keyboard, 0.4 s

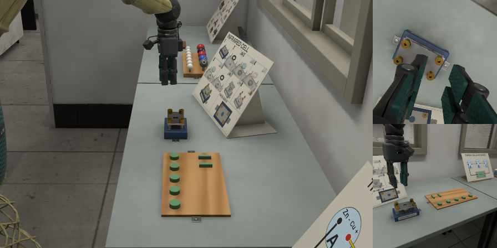R -52 533 1489, 1 100 1, -22 0 97, 30. Camera 728, 1 43 90, 100 -2 0

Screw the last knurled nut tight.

> a16 r5 s6
